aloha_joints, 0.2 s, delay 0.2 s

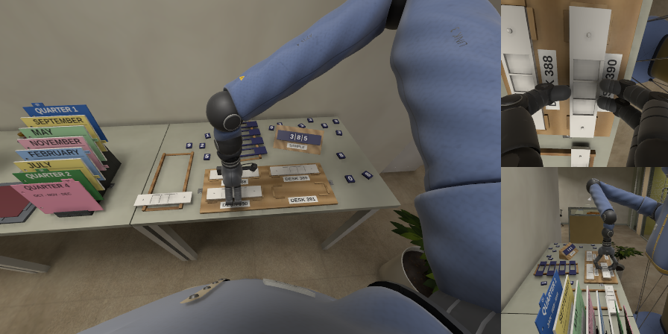R joints 111 10 -113 130 -62 4 22, 485 66 33, 0 1 -100, -100 -8 0, 40, tips 0 -32 159, 15 31 160, -15 31 160. Torso joints 574. Base. Head 1 50. Camera 133 -2 606, 64 1 -76, 1 -100 0
[1.934, 0.178, -1.969, 2.266, -1.086, 0.071, 0.385, 0.27, 0.000, -0.032, 0.159, 0.015, 0.031, 0.160, -0.015, 0.031, 0.160, 0.574, 0.000, 0.000, 0.000, 0.011, 0.866]

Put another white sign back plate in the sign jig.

[1.934, 0.174, -1.968, 2.263, -1.087, 0.073, 0.387, 0.17, 0.000, -0.025, 0.156, 0.015, 0.026, 0.158, -0.015, 0.026, 0.158, 0.574, 0.000, 0.000, 0.000, 0.010, 0.866]
